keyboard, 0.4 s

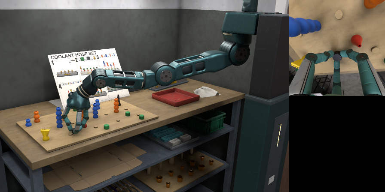R -278 518 1141, -17 98 -9, 97 15 -17, 21, tips 0 -18 152, 17 10 151, -17 10 152. Base. Camera 548, 1 31 95, 100 -2 0

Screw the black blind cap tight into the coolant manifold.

> d2 r27 w5 x15 thumb 0 3 -2 index -2 -1 -2 middle 3 -2 -2
